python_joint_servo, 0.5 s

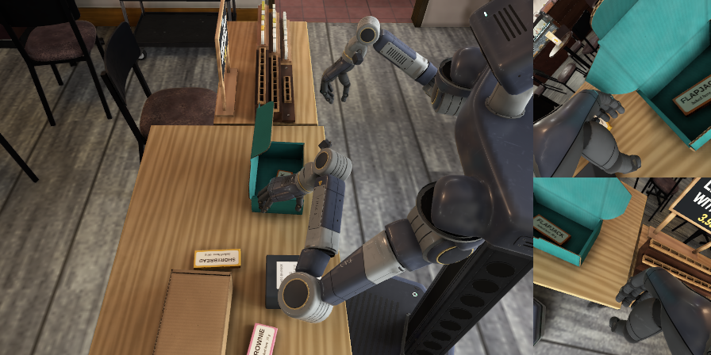R joints 84 60 -63 102 71 -98 0, 396 -382 975, -27 10 -96, 95 16 -26, 24, tips 15 27 124, 21 66 125, 4 66 126, -13 67 122, -28 69 109. L joints 28 55 -85 115 21 -102 76, 434 58 929, 1 0 -100, -99 -11 -1, 71, tips 15 -4 125, 21 -90 126, 4 -90 125, -13 -91 121, -28 -91 109. Torso joints 585. Base. Camera 240 713 1843, 22 -61 -76, -94 -35 0
right.servo_j([1.469, 1.042, -1.099, 1.783, 1.237, -1.702, -0.003])
right.gripper.move(0.024)
right.move_thumb(0.015, 0.027, 0.124)
right.move_index(0.021, 0.066, 0.125)
right.move_middle(0.004, 0.066, 0.126)
right.move_ring(-0.013, 0.067, 0.122)
right.move_little(-0.028, 0.069, 0.109)
left.servo_j([0.492, 0.963, -1.478, 2.015, 0.367, -1.784, 1.332])
left.gripper.move(0.071)
left.move_thumb(0.015, -0.004, 0.125)
left.move_index(0.021, -0.090, 0.126)
left.move_middle(0.004, -0.090, 0.125)
left.move_ring(-0.013, -0.091, 0.121)
left.move_little(-0.028, -0.091, 0.109)
torso.move(0.585)
base.move(0.000, 0.000, 0.000)

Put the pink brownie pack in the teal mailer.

right.servo_j([1.469, 1.040, -1.101, 1.782, 1.234, -1.701, -0.004])
right.move_middle(0.004, 0.066, 0.125)
right.move_little(-0.027, 0.069, 0.109)
left.servo_j([1.030, 0.971, -1.584, 2.178, 0.464, -1.608, 1.075])
left.move_little(-0.028, -0.092, 0.109)
torso.move(0.586)
